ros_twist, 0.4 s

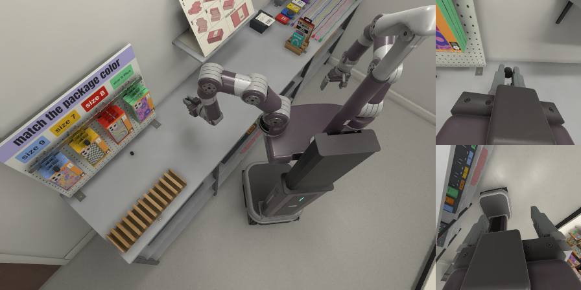R 345 -227 215, 0 0 -100, 0 -100 0, 94. L 293 556 258, 73 54 -42, 59 -81 -3, 19. Base. Camera -502 507 1435, 41 -6 -91, -10 -99 2

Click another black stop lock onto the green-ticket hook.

right_twist: {linear: {x: -0.001, y: 0.000, z: 0.000}, angular: {x: 0.00, y: 0.00, z: 0.00}}
right_gripper: {position: 0.094}
left_twist: {linear: {x: -0.133, y: 0.184, z: 0.166}, angular: {x: 0.46, y: -0.61, z: 0.21}}
left_gripper: {position: 0.000}
cmd_vel: {linear: {x: 0.000, y: 0.000}, angular: {z: 0.000}}
